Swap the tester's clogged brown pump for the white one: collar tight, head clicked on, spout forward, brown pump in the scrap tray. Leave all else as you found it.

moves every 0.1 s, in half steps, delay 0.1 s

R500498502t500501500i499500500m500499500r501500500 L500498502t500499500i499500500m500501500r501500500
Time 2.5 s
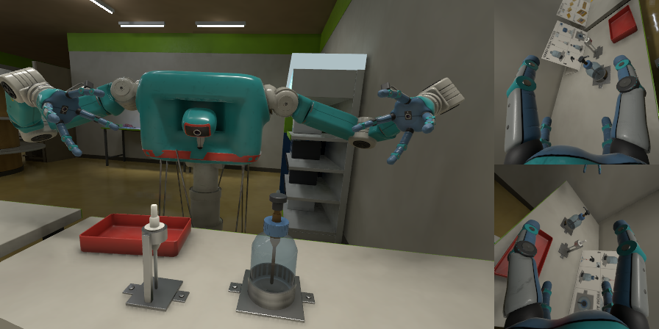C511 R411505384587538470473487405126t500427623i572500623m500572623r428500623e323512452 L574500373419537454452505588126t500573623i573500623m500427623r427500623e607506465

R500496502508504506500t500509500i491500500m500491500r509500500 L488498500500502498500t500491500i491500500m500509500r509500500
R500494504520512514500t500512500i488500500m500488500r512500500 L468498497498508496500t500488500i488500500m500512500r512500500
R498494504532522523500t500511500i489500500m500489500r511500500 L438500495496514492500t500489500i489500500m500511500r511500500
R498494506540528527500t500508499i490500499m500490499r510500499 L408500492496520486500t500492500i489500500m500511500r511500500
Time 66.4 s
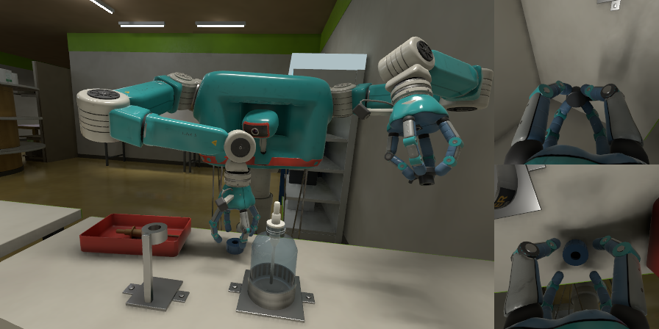C511 R497567380500600500455500589065t500461623i539500623m500539623r461500623e426500378 L572516340495586449438537569023t500517623i518500622m500481622r481500622e636474404

R503520501t500504499i495500499m500494499r505500499 Li478495488m503525486r521495488
R503522501t500499500i502500500m500502500r499500500 Li478495487m503525485r521495488
R501516502i506500501 Li478495487m503525485r521495488
Rr496500501 Li478495488m503525486r521495488
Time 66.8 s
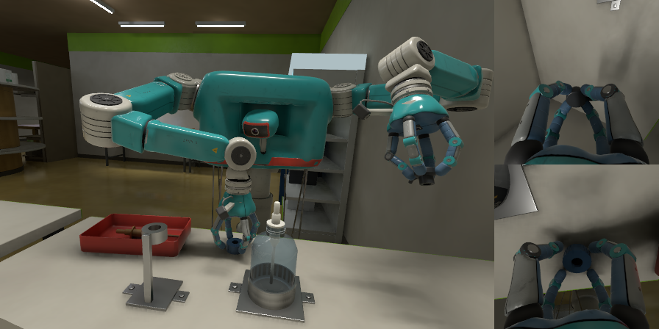C511 R497571379500600500455500589056t500465623i534500622m500534623r466500622e426502378 L572516340495586450438537569023t500517623i518500622m500481622r481500622e636474404

Li478495488m503525486r521495488
Li478495487m503525486r521495488
Rt500501500i499500500m500499500r501500500 Li478495487m503525486r521495488
Rt500509500i491500500m500491500r509500500 Li478495487m503525485r521495488
Rt500512500i488500500m500488500r512500500 Li478495487m503525485r521495488
Rt500511500i488500500m500488500r511500500 Li478495488m503525486r521495488
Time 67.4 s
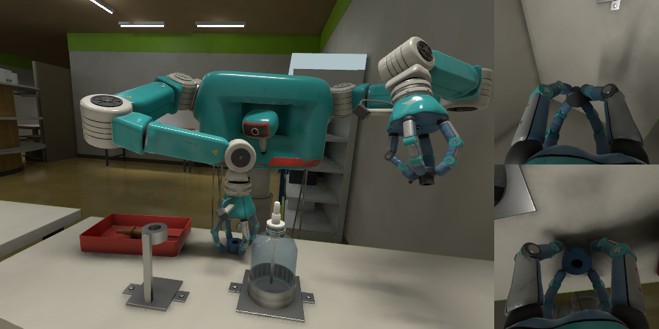C511 R497572380500600500455500589051t500468623i533500623m500533623r468500623e426503379 L572516340495586450438537569023t500517623i518500622m500481622r481500622e636474404

Rt500505499i492500498m500492498r508500498 Li478495488m503525486r521495488
Rt500515493i478500490m500478490r522500490 Li478495487m503525485r521495488
Rt500525486i466500479m500465479r534500479 Li478495487m503525485r521495488
Rt500525486i465500478m500465478r535500478 Li478495487m503525485r521495488
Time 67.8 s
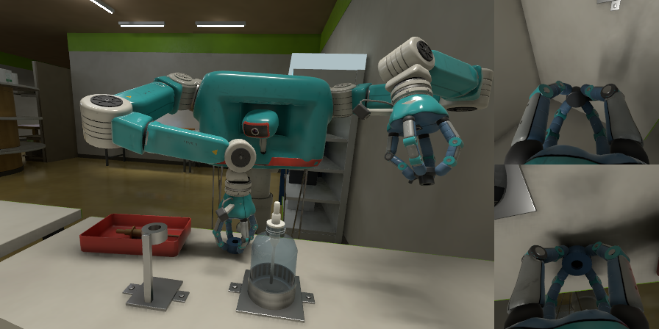C511 R497572380500600500455500589037t500476622i525500622m500525622r475500622e426503379 L572516340495586450438537569023t500517623i518500622m500481622r481500622e636474404

Rt500523487i466500479m500466479r533500479 Li478495487m503525485r521495488
Ri467500480m500467480r533500480 Li478495488m503525486r521495488
Rt500523488r532500480 Li478495488m503525486r521495488
R501498502 Li478495487m503525485r521495488
Li478495487m503525485r521495488
Li478495487m503525485r521495488
Li478495487m503525485r521495488
Li478495487m503525485r521495488
Li478495487m503525485r521495488
R500484500 Li478495487m503525485r521495488
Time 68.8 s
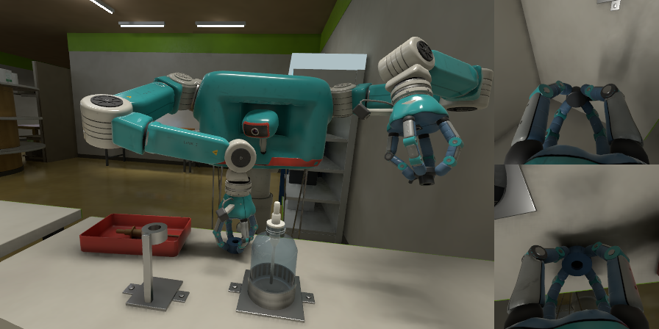C511 R497572380500600500455500589035t500476622i524500622m500525622r476500622e427503379 L572516340495586450438537569023t500517623i518500622m500481622r481500622e636474404

R500464500 Li478495487m503525485r521495488
R502434495498494501500 Li478495487m503525485r521495488
R506408489500488500500 Li478495487m503525485r521495488
R510388481500482500500 Li478495487m503525485r521495488
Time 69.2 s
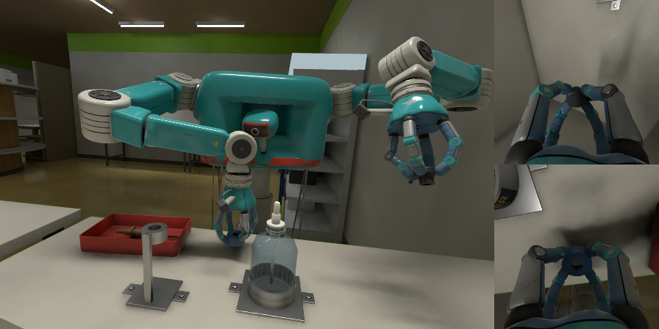C511 R498565379500600500454500589035t500476622i524500622m500525622r476500622e426499377 L572516340495586450438537569023t500517623i518500622m500481622r481500622e636474404

R511382479500478500500 Li478495487m503525485r521495488
R515380473500478500500 Li478495487m503525485r521495488
R520382464500476500500 Li478495487m503525485r521495488
R531400441500474500500 Li478495487m503525485r521495488
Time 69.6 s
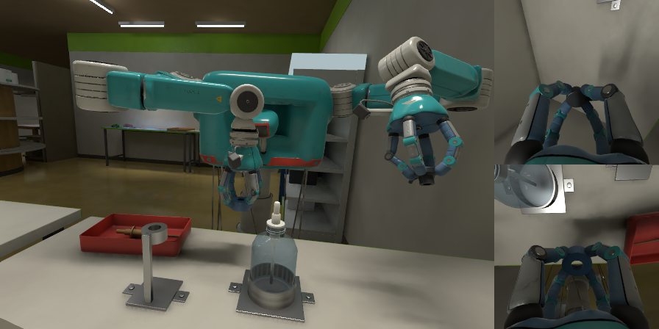C511 R500541374500600500441500581035t500476622i524500622m500525622r476500622e428484375 L572516340495586449438537569023t500517623i518500622m500481622r481500622e636474404

R543430417500472500500 Li478495487m503525485r521495488
R550458403500474500500e567474491 Li478495487m503525485r521495488
R553480398500476500500e577482494 Li478495487m503525485r521495488
R543498417498480501500 Li478495487m503525485r521495488
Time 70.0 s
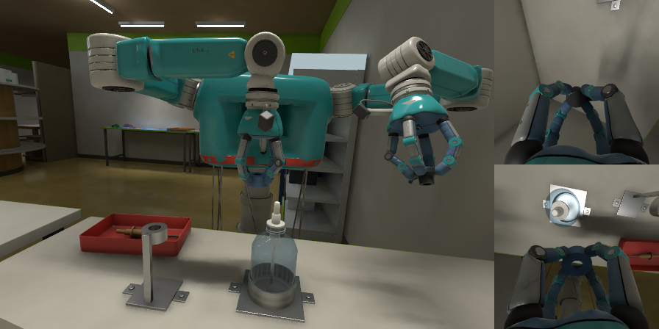C511 R509525358500600500427500568035t500476622i524500622m500525622r476500622e438475373 L572516340495586449438537569023t500517623i518500622m500481622r481500622e636474404

R528512446497488499500 Li478495487m503525485r521495488
R511516474497494499500 Li478495487m503525485r521495488
R503506490 Li478495487m503525485r521495488
Li478495487m503525485r521495488
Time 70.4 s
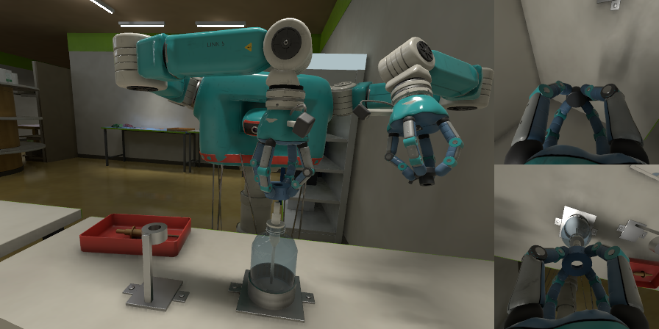C511 R515526345500600501420500560035t500476622i524500622m500525622r476500622e448475372 L572516340495586450438537569023t500517623i518500622m500481622r481500622e636474404

Li478495487m503525485r521495488
Li478495487m503525485r521495488
R499510503 Li478495487m503525485r521495488
R501532502 Li478495487m503525485r521495488
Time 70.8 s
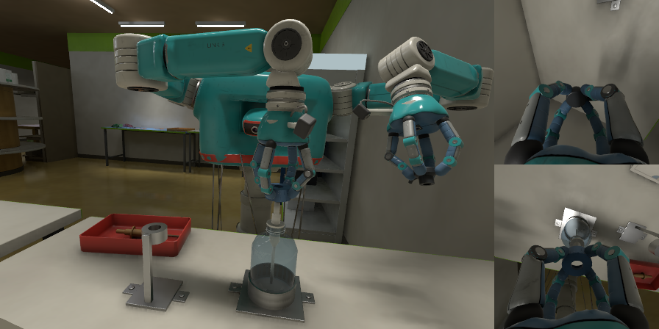C511 R515527344500600500420500560035t500476622i524500622m500525622r476500622e448475372 L572516340495586450438537569023t500517623i518500622m500481622r481500622e636474404

R501546502 Li478495487m503525485r521495488
R499550503 Li478495487m503525485r521495488
R499542503 Li478495487m503525485r521495488
R499534503 Li478495487m503525485r521495488
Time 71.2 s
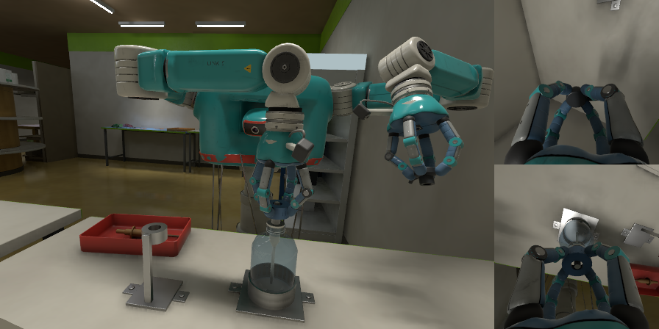C511 R515535344500600500420500560035t500476622i524500622m500525622r476500622e448480372 L572516340495586450438537569023t500517623i518500622m500481622r481500622e636474404

R501518502 Li478495487m503525485r521495488
Li478495487m503525485r521495488
R499502503 Li478495487m503525485r521495488
Li478495487m503525485r521495488
Li478495487m503525485r521495488
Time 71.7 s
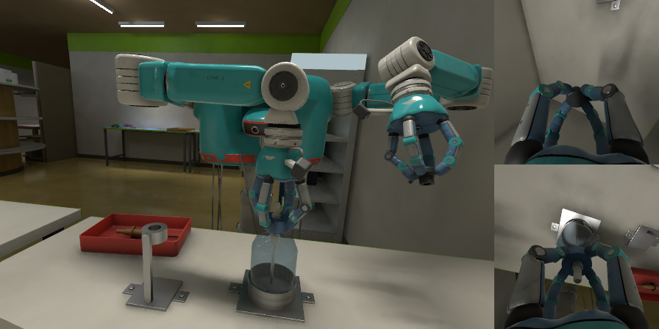C511 R515540344500600500420500560035t500476622i524500622m500524622r476500622e448483373 L572516340495586449438537569023t500517623i518500622m500481622r481500622e636474404

R499502503500516500500 Li478495487m503525485r521495488
R499502503500542500500 Li478495487m503525485r521495488
R499502503500572500500 Li478495487m503525485r521495488
R499502503500594500500e504504499 Li478495487m503525485r521495488
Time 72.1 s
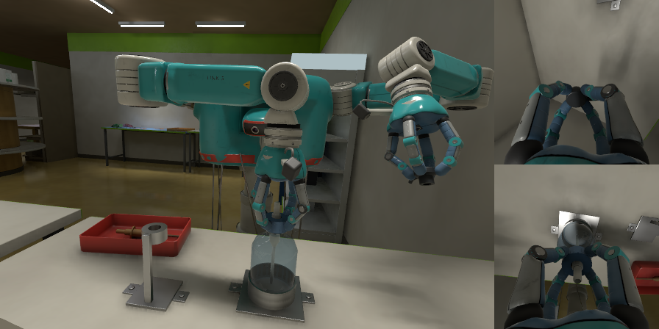C511 R515540344500600500434501575035t500476622i524500622m500524622r476500622e448483373 L572516340495586449438537569023t500517623i518500622m500481622r481500622e636474404

R499502503500606500500 Li478495487m503525485r521495488
R499502503500610500500 Li478495487m503525485r521495488
R499502503502612499500e502504499 Li478495487m503525485r521495488
R499502503502610499500 Li478495487m503525485r521495488
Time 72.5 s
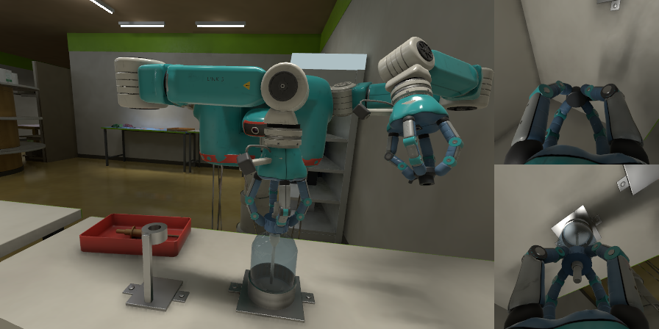C511 R515540344500600499504501600035t500476622i524500622m500524622r476500622e448484373 L572516340495586449438537569023t500517623i518500622m500481622r481500622e636474404

R499502503500612500500 Li478495487m503525485r521495488
R499502503501612502500 Li478495487m503525485r521495488
R499502503501610502500 Li478495487m503525485r521495488
R499502503500610500500e502504499 Li478495487m503525485r521495488
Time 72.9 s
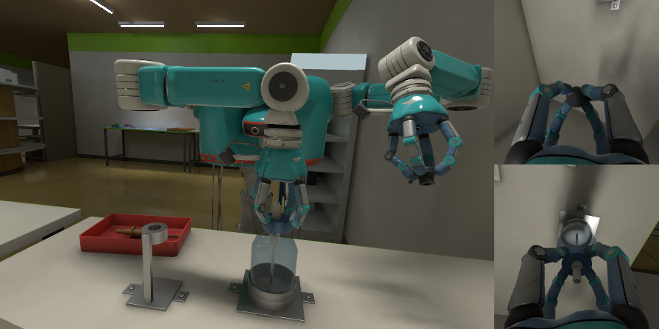C511 R515540344500600500575500566035t500476622i524500622m500525622r476500622e448485373 L572516340495586449438537569023t500517623i518500622m500481622r481500622e636474404

R499500503500610500500 Li478495487m503525485r521495488
R501500502500612500500 Li478495487m503525485r521495488
R501500502500612500500 Li478495487m503525485r521495488
R501500502500610500500e498502501 Li478495487m503525485r521495488
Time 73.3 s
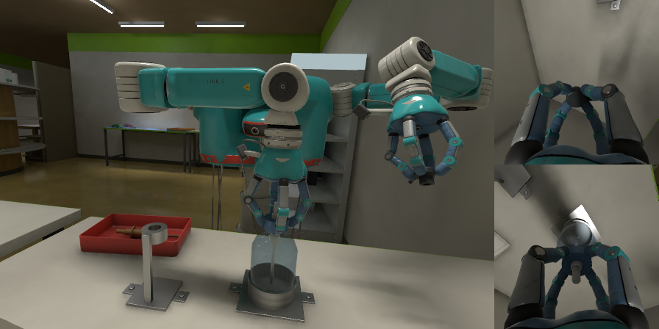C511 R515540344500600500600500492035t500476622i524500622m500524622r476500622e448486373 L572516340495586449438537569023t500517623i518500622m500481622r481500622e636474404

R501500502500610500500 Li478495487m503525485r521495488
R501500502500612500500 Li478495487m503525485r521495488
R501500502500612500500 Li478495487m503525485r521495488
R501500502500610500500 Li478495488m503525486r521495488
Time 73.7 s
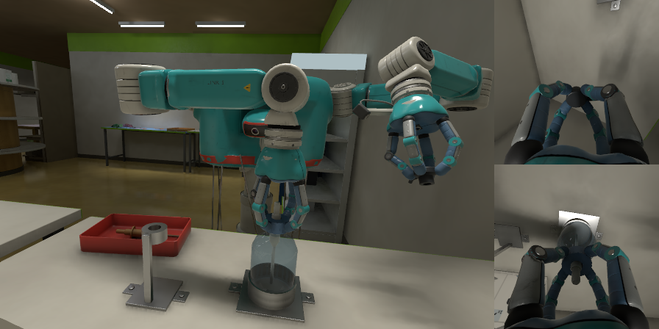C511 R515541344500600500563500422035t500476622i524500622m500524622r476500622e448487373 L572516341495586449438537569023t500517623i518500622m500481622r481500622e636474404

R501500502500610500500 Li478495488m503525486r521495488
R501500502499612498500e498506501 Li478495487m503525485r521495488
R501500502499612498500 Li478495487m503525485r521495488
R501500502500610500500 Li478495487m503525485r521495488
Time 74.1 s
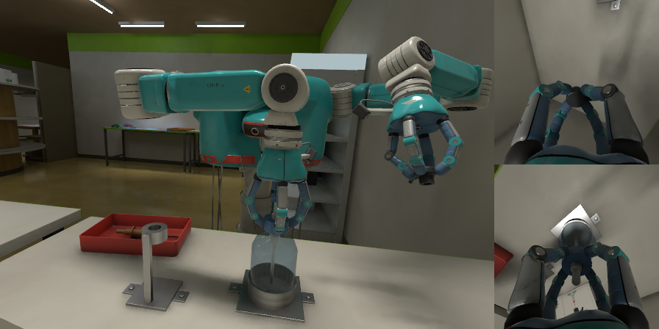C511 R515541344500600499488500401035t500476622i524500622m500524622r476500622e448489373 L572516340495586449438537569023t500517623i518500622m500481622r481500622e636474404

R501500502500610500500 Li478495488m503525486r521495488
R499500503500610500500e498506501 Li478495488m503525486r521495488
R499500503500610500500 Li478495488m503525486r521495488
R498498501500610500500 Li478495487m503525485r521495488
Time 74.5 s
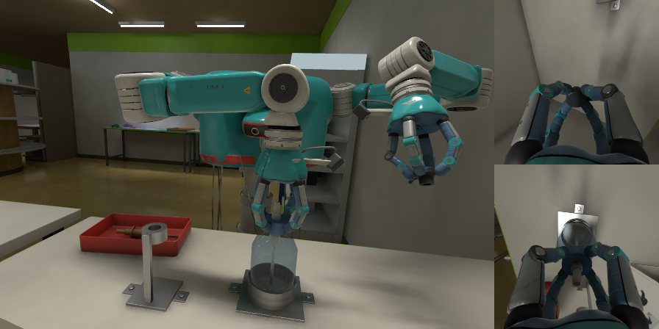C511 R515541344500600500420500440035t500476622i524500622m500524622r476500622e449490373 L572516340495586450438537569023t500517623i518500622m500481622r481500622e636474404

R499498503500598500500 Li478495487m503525485r521495488
R499498503500580500500t500521489i469499482m500468481r531499482 Li478495488m503525486r521495488
R499496503500552500500t500511496i484500494m500483493r516500494 Li478495488m503525486r521495488
Rt500499500i499500500m500500501r500500501 Li478495488m503525486r521495488
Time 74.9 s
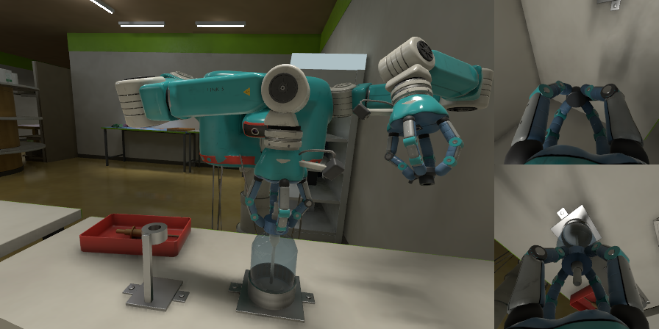C511 R515541344500600500400500501035t500476622i524500622m500524622r476500622e449492374 L572516340495586450438537569023t500517623i518500622m500481622r481500622e636474404

R499498503500500500500t500499500i501500500m500501500r499500500 Li478495487m503525485r521495488
R501498502500492500500t500498500i502500500m500502500r498500500 Li478495487m503525485r521495488
R501498502500476500500t500498499i502500499m500503499r498500499 Li478495488m503525486r521495488
R501498502500454500500 Li478495488m503525486r521495488
